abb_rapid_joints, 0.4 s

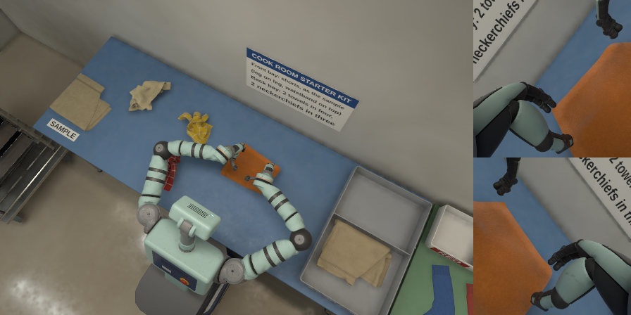R joints 119 65 -84 108 96 -82 93, 608 -119 97, 0 0 -100, 99 10 0, 49, tips 13 9 104, 18 70 105, 3 70 105. L joints 107 50 -64 99 95 -100 94, 622 55 97, 0 0 -100, -99 15 0, 49, tips 13 -9 104, 18 -70 105, 3 -70 105. Torso joints 102. Base. Camera 120 -281 1707, 28 20 -94, 52 -85 -2
T_ROB_R: MoveAbsJ [119.3,65.1,-84.5,107.7,96.4,-82.3,92.6], vmax, fine, tool0;
T_ROB_R: g_MoveTo 49.0;
T_ROB_R: Set_thumb [12.8,8.6,104.1];
T_ROB_R: Set_index [17.9,70.1,105.2];
T_ROB_R: Set_middle [3.4,70.3,105.0];
T_ROB_L: MoveAbsJ [106.6,50.2,-64.0,98.7,94.7,-99.7,94.4], vmax, fine, tool0;
T_ROB_L: g_MoveTo 48.6;
T_ROB_L: Set_thumb [12.9,-8.9,103.9];
T_ROB_L: Set_index [17.6,-69.8,105.2];
T_ROB_L: Set_middle [3.4,-70.3,104.9];
Set_torso [101.9];
Set_base [0.0,0.0,0.0];

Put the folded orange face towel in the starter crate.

T_ROB_R: MoveAbsJ [117.1,58.7,-84.7,91.8,100.1,-82.1,85.7], vmax, fine, tool0;
T_ROB_R: g_MoveTo 48.8;
T_ROB_R: Set_thumb [12.2,8.2,104.0];
T_ROB_L: MoveAbsJ [106.2,42.3,-63.2,79.3,93.9,-96.0,82.0], vmax, fine, tool0;
T_ROB_L: g_MoveTo 48.3;
T_ROB_L: Set_thumb [13.0,-9.1,104.0];
T_ROB_L: Set_index [17.4,-70.2,105.3];
T_ROB_L: Set_middle [3.8,-70.5,104.7];
